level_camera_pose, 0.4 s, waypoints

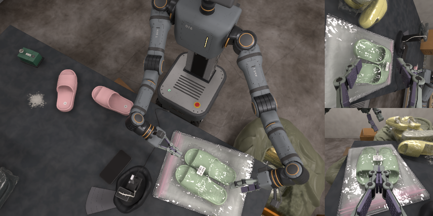R 65 1097 217, 78 37 -50, -54 0 -84, 0. L 305 1075 74, -72 67 -17, -69 -71 13, 79. Camera 1250, 0 93 36, 100 0 0
R516774304578537450446500416000 L576769268428567483431429513079

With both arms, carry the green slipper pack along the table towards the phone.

R516789304 L576784268
